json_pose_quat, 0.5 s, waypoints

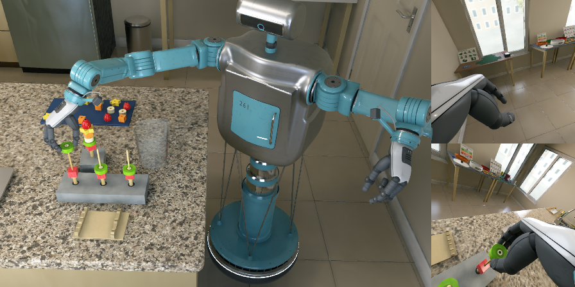R 722 -312 199, 7 15 -99, 91 -42 0, 32, tips 15 21 124, 21 68 126, 4 68 125. L 456 509 291, 34 -37 -87, -73 -68 0, 14, tips 15 -27 124, 15 -67 125, 7 -44 74. Base. Camera 1266 604 991, -65 -44 -62, -59 81 4
{"right": {"position": [0.722, -0.312, 0.199], "rotation": [0.044, -0.840, -0.536, -0.070], "gripper": 0.032, "thumb": [0.015, 0.021, 0.124], "index": [0.021, 0.068, 0.126], "middle": [0.004, 0.068, 0.125]}, "left": {"position": [0.456, 0.509, 0.291], "rotation": [0.104, 0.885, -0.387, 0.236], "gripper": 0.014, "thumb": [0.015, -0.027, 0.124], "index": [0.015, -0.067, 0.125], "middle": [0.007, -0.044, 0.074]}, "base": [0.000, 0.000, 0.000]}

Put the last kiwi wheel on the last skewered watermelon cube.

{"right": {"position": [0.722, -0.312, 0.160], "gripper": 0.017, "thumb": [0.016, 0.029, 0.123], "index": [0.021, 0.064, 0.125], "middle": [0.004, 0.065, 0.124]}, "left": {"index": [0.016, -0.066, 0.125], "middle": [0.006, -0.044, 0.074]}}
